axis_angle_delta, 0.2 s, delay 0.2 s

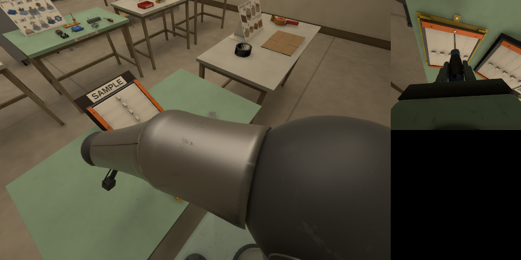R 71 480 217, 38 12 -92, -32 95 -1, 33. Base. Camera -11 197 712, 45 38 -81, 64 -77 0

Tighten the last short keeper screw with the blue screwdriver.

position: -0.1 0.0 -0.2; rotation: 0.48 0.52 -0.70 0.2; gripper: 2.3
